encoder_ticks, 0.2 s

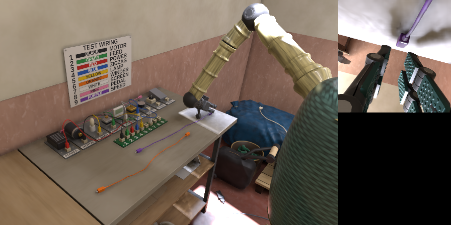R joints 125 34 6 109 -96 -82 -16, 595 -593 50, -25 -83 -50, 96 -28 0, 24. Torso joints 680. Base. Camera 239 750 773, 36 -79 -50, -89 -46 7
3472,2436,2116,3288,951,1113,1863,24,680,0,0,2048

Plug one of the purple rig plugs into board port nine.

3456,2437,2120,3281,945,1117,1871,24,679,0,0,2048
